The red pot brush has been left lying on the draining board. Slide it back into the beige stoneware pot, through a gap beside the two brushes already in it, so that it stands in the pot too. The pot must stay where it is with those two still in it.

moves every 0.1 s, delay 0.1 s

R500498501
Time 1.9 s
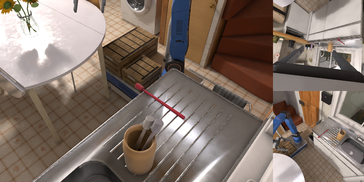C549 R438646509498538407600500498128

R504500497501499501500
R510503489502498502500
R519507478504497503500
R527510468507496505493
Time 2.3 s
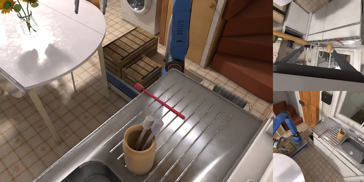C549 R441648506499540408600502500128

R532511462508496506500
R533511461508495506487
R533511462509495507500
R533511462509495507484
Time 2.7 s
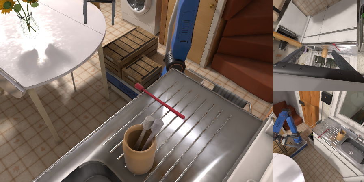C549 R454653489501550414599510507115

R533510462509495507500
R533510462509495506491
R533510462509494506500
R533510462509494507490
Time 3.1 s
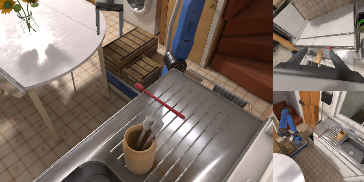C549 R468658472502562421597518517098

R533509462509494507500
R533509462510494508490
R532510462510494508500
R532509462510493508490
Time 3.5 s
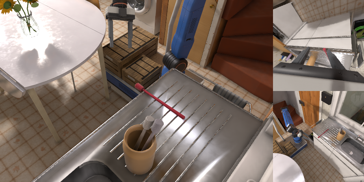C549 R482663454501573432592526528078

R531510462511492508500
R531511462512492509493
R529511465513492509500
R526511468513492509500
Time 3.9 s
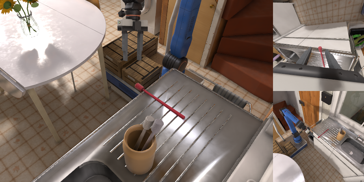C549 R496669438497584446585531543061

R521511472513492510500
R518511477513491510500
R512510483512492509500
R506510489511493508500
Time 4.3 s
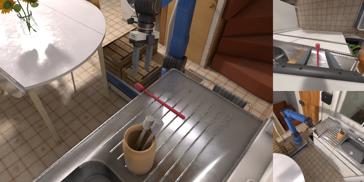C549 R505674426490592463574532560061

R503507495509494506500
R501505499506495504500
R500502500503497503500
hold
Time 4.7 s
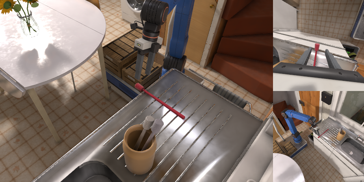C549 R506678423485595472566531568061

hold
hold
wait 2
R499496503
hold
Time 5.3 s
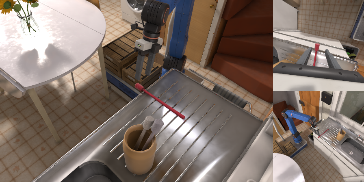C549 R506678423483595473565531569061

hold
hold
R498507496500501500495
R495516490
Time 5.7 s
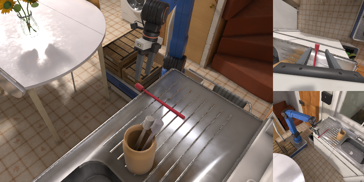C549 R506678424484595473565531569061

R493525487
R493527489500500499500
R495523492
R497516495
